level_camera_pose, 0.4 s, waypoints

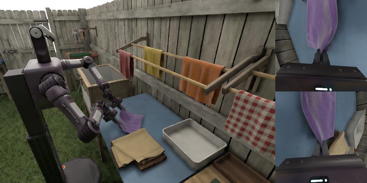R -156 730 915, 65 75 -8, 75 -66 -9, 5. L -135 733 1106, 65 75 -8, -75 66 9, 5. Base. Camera 811, 0 44 90, 100 1 0
R461682479565575492575434491005 L466683527565575492425566509005 B500500500

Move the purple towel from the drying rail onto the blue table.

R453689480567574492574433491003 L459690527567574492426567509003
